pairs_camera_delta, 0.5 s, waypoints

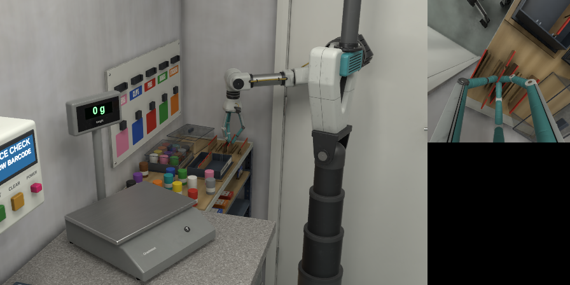R 76 -7 2391, -4 93 35, -97 -12 22, 2, tips 0 -9 200, 5 4 200, -7 4 199. Base. Camera 878, 0 -94 -35

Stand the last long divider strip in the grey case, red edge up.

position x=-21 y=-26 z=-77 rotation rx=-0.1 ry=+0.9 rz=-0.2 grip=+14 thumb thumb_x=+0 thumb_y=+18 thumb_z=-7 index index_x=-18 index_y=-12 index_z=-10 middle middle_x=+20 middle_y=-12 middle_z=-10 | base forward=+0 left=+0 turn_left=+0.0
